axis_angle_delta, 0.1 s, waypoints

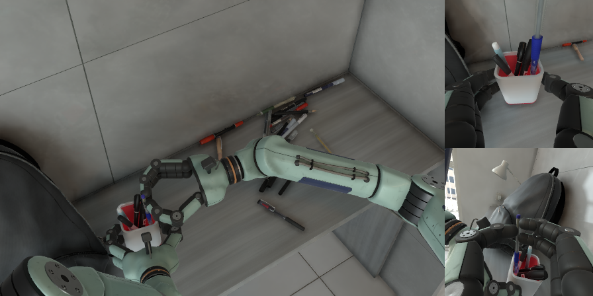R 664 108 212, 19 98 -5, 97 -17 17, 0, tips 0 -13 158, 15 9 160, -15 10 160. L 692 121 72, 88 -22 -41, -24 -97 0, 77, tips 0 51 177, 15 -48 178, -15 -48 178. Camera 61 307 1105, 54 -35 -76, -54 -84 0

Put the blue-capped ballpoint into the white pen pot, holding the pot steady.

right position: 0.6 -0.2 -3.2; rotation: -0.95 -0.13 0.30 3.3; thumb: 0.0 0.1 -0.1; index: 0.0 -0.3 -0.2; middle: 0.0 -0.3 -0.2
left position: 0.0 0.0 0.0; rotation: 0.13 0.04 0.99 0.8; gripper: 6.3; thumb: 0.0 -1.6 -0.2; index: 0.0 1.2 -0.2; middle: 0.0 1.2 -0.2
